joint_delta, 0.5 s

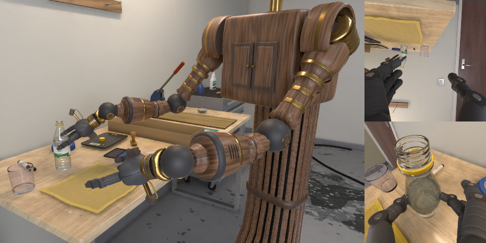R joints 14 30 79 4 -44 121, 689 -543 114, 74 -36 -57, -44 -90 -1, 54, tips 0 -38 145, 23 78 145, 0 33 146, -23 78 145. L joints 33 -8 62 -122 70 15, 710 -37 174, 33 -87 -37, 93 36 0, 94, tips 0 57 145, 23 -55 146, 0 -55 147, -23 -55 147. Torso joints 910. Camera 967 584 499, -62 -74 -26, -77 64 1

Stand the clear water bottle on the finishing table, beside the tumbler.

R500497495497505500485t500511498i500500500m500484497r500500500 L501500499500500500501t500500500i500500500m500500500r500500500
